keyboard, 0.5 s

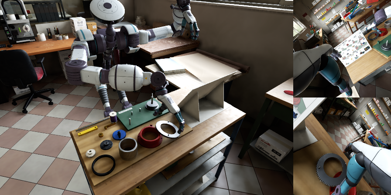R 116 652 708, -19 97 -14, 73 5 -68, 119, tips 22 -33 141, 30 149 141, 6 149 142. L 306 322 1308, 0 100 0, -49 0 87, 119, tips 21 14 152, 30 -130 154, 6 -130 154. Base. Camera 746, 0 56 83, 100 0 0

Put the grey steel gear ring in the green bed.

R> d11 w6 k5 e19 j1
